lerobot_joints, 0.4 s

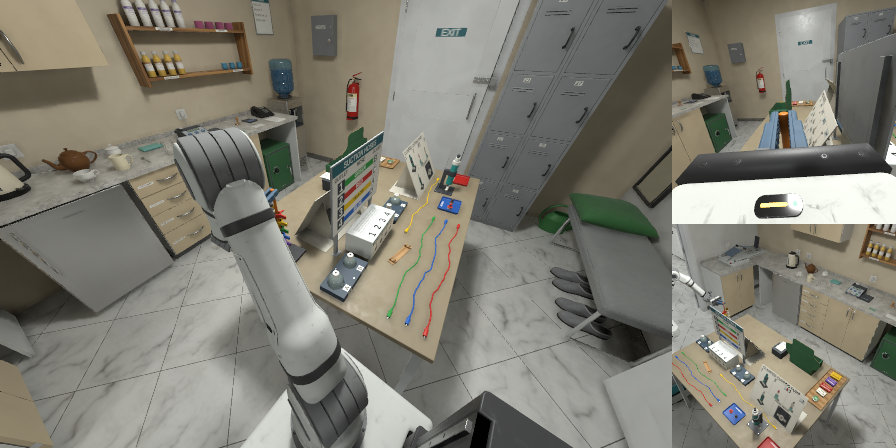R joints 13 29 118 -117 80 -28, 567 -315 332, 27 -96 9, -96 -27 -1, 12. Torso joints 501. Base. Head -52 39. Camera -24 83 743, 47 -61 -63, -79 -61 0
{"j1.pos": 12.7, "j2.pos": 29.0, "j3.pos": 118.5, "j4.pos": -117.1, "j5.pos": 79.9, "j6.pos": -28.4, "grip.pos": 11, "t1.pos": 501.3, "forward.pos": 0.0, "left.pos": 0.0, "turn_left.pos": 0.0, "pan.pos": -52.1, "tilt.pos": 39.3}

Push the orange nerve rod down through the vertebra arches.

{"j1.pos": 12.8, "j2.pos": 34.7, "j3.pos": 118.7, "j4.pos": -117.9, "j5.pos": 82.5, "j6.pos": -23.1, "grip.pos": 0, "t1.pos": 501.3, "forward.pos": 0.0, "left.pos": 0.0, "turn_left.pos": 0.0, "pan.pos": -52.3, "tilt.pos": 39.3}
